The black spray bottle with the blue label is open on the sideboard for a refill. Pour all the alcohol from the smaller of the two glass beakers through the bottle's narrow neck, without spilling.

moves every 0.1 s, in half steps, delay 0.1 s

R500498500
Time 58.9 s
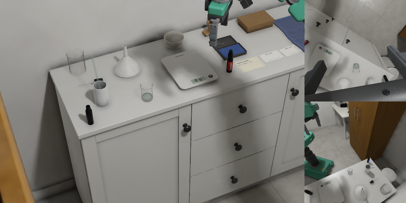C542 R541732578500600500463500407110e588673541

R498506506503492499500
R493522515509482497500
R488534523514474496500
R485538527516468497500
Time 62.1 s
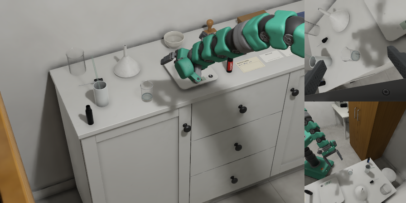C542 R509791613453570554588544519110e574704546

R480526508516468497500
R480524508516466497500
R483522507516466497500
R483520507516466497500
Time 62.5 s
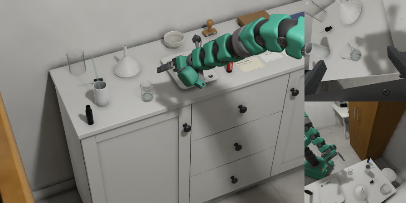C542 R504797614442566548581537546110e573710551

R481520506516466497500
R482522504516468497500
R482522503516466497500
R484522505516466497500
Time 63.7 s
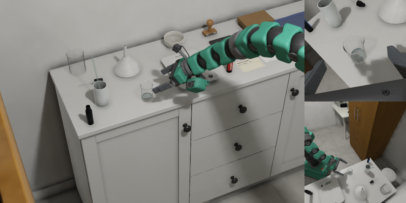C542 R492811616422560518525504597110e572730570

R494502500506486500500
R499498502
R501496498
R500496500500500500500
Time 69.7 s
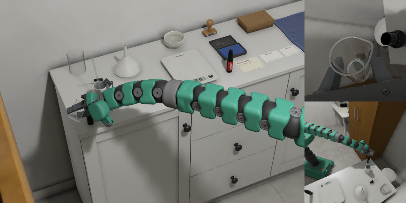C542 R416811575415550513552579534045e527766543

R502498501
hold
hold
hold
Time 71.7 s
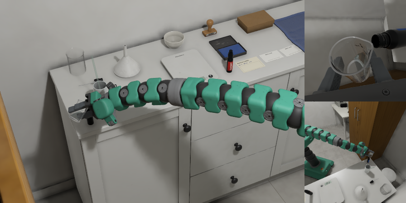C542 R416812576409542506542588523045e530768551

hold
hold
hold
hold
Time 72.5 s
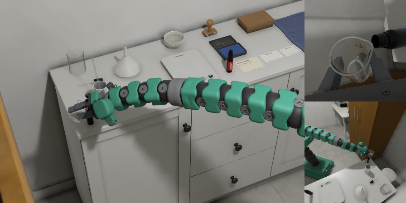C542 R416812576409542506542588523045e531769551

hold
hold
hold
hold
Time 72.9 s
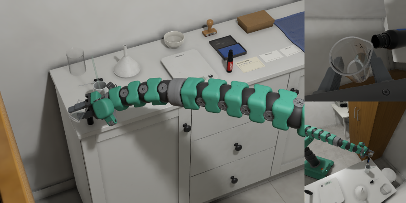C542 R416812576409542506542588523045e531769551

hold
hold
hold
hold
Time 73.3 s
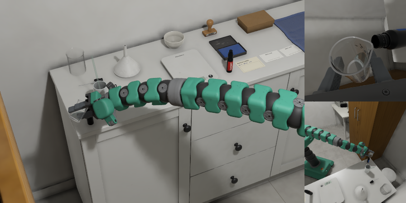C542 R416812576409542506542588523045e531769551

hold
hold
hold
hold
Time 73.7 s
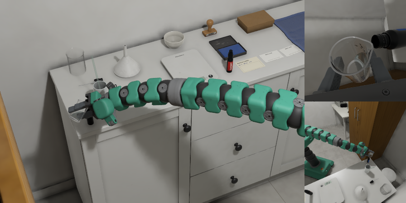C542 R416812576409542506542588523045e531769551

hold
hold
hold
hold
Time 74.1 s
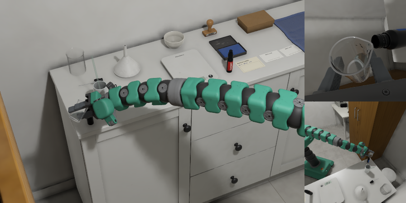C542 R416812576409542506542588523045e531769551

R501494498497500503500
R501494498494500506500
R501494498494500506500
R502492501496500505500
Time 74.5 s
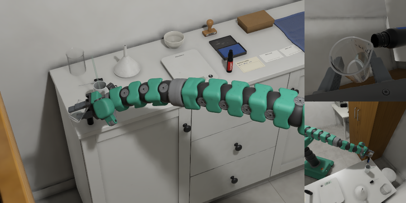C542 R416812576408540505540589521045e531770552

R503492499496498505500
R503492499494498504500
R500492500495500503500
R501492498497500503500
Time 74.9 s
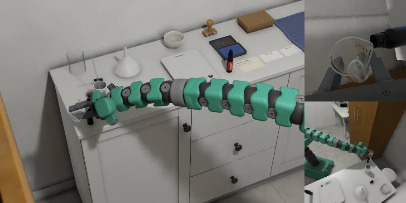C542 R416811576407537503537591518045e533772554

R502492501497500503500
R502492501494500504500
R502494501494500504500
R502494501495500503500
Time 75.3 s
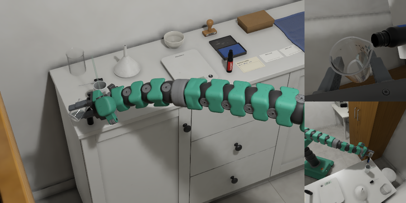C542 R416810576406535502535593514045e533773555

R501494496497500503500
R501494498497500503500
R502496501494500504500
R504496501494500504500
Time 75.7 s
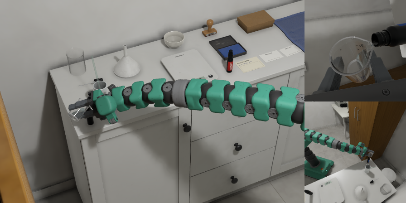C542 R416810576405533501533594512045e534774556

hold
R501494498497498503500
R501494498494500504500
R502494501494500504500
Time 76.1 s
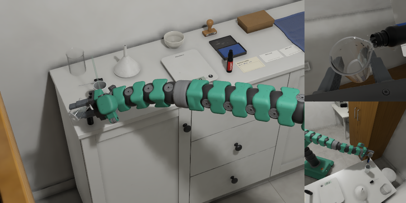C542 R416810576405530500530595508045e535777558

R503492499495500503500
R501492503497500503500
R502492501497500503500
R502494501494500504500
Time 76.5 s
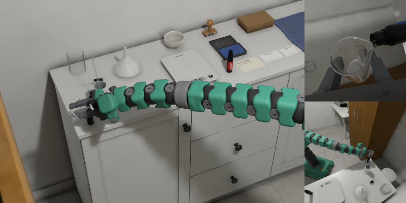C542 R416809576404528499528596505045e536779558

R502492501
R502494501497500503500
R503492499494500504500
R503494499494500504500
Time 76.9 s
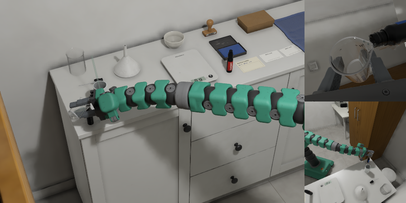C542 R416808576403526498526597501045e537780559

R501494498497500503500
R502494501497500503500
R502496501495500503500
R502496501494500504500
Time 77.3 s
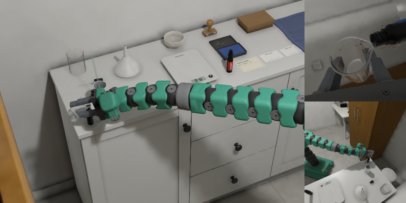C542 R417808576403523497523597498045e537782560

R501494498
R502492501497500503500
R502492501494500504500
R504494501494500504500
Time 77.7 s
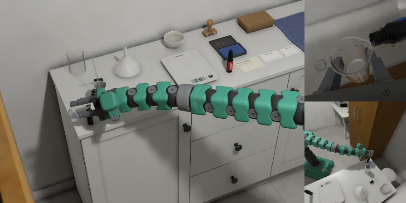C542 R416807576402521497521598495045e538785560

R502494501495500503500
R502492501495500503500
R501492498494500504500
R504492501494500506500
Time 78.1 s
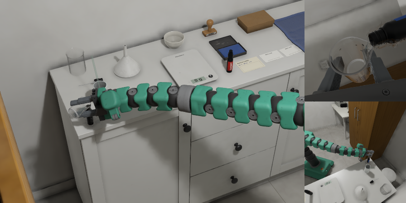C542 R417807576402518496519598491045e538787561

R504492501491500508500
R502492501489500507500
R502490501489498509500
R504488501486498510500e503528503
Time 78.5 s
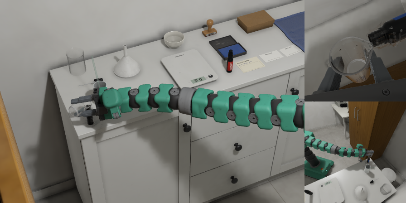C542 R417806577401513495514598484045e539791561

R504490501485500512500e504526501
R504490501485500512500
R503490503486500510500
R503490503489500509500
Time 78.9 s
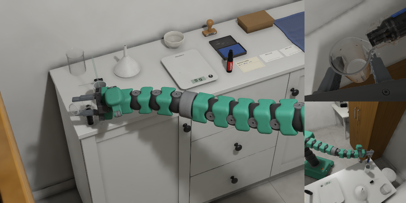C542 R417804577400504493506596473045e540797562

R502492501492500506500e501512498
R502494501e502500501
R502494501499500502500e502500501
Re500502500
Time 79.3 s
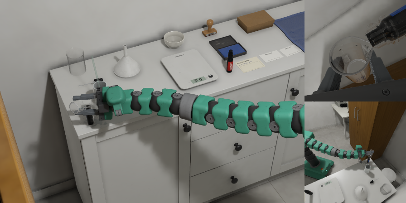C542 R418803578400500493502595468045e540799562

hold
R503496499
hold
hold
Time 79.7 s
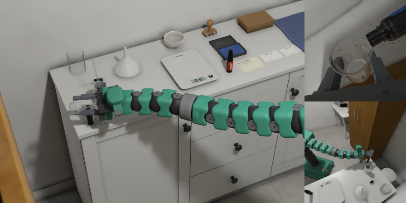C542 R418803578400500493502595468045e540800562

hold
hold
hold
hold
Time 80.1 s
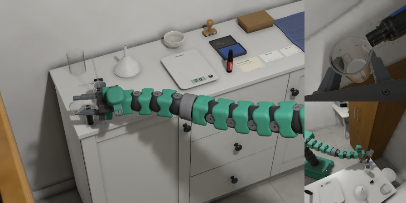C542 R418803578400500493502595468045e540800562

hold
hold
hold
R501498498508502494500
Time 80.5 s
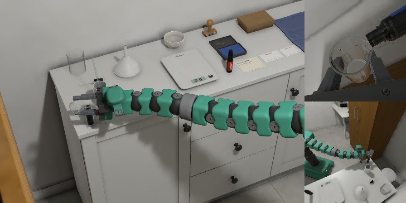C542 R418803578400500493502595468045e540800562

R497500495516502489500e501448503
R496502492522500484500
R496504492528498480500
R498504493528500478500
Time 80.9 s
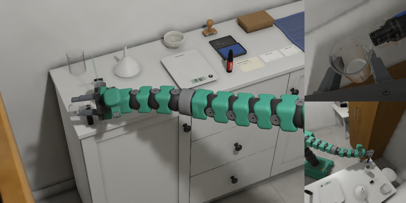C542 R417804577401509495510598481045e539792562

R498506493530500478500
R498510493531500477500
R499504497530502478500
R499506496530502478500
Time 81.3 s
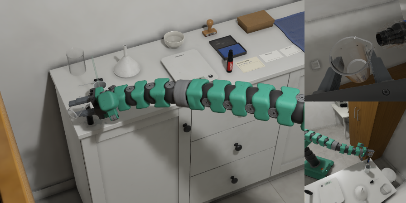C542 R416807576404526498526596504045e535776558

R497506497531502477500
R499510496531502477500
R503512497531502477500
R508504494530502478500
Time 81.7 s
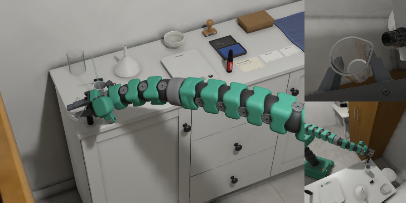C542 R415809575409541506542587526045e530767549

R518496491530502478500
R539488496530498480500
R561486507528494480500
R578490526527490482500
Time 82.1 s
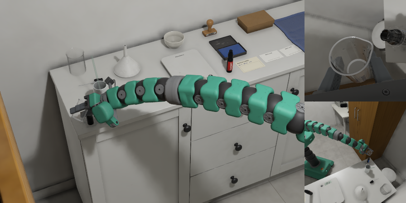C542 R421809575416552516553572544045e528758541

R584500538527484482500
R585504555526480485500
R583510561523478487500
R582514563523476487500
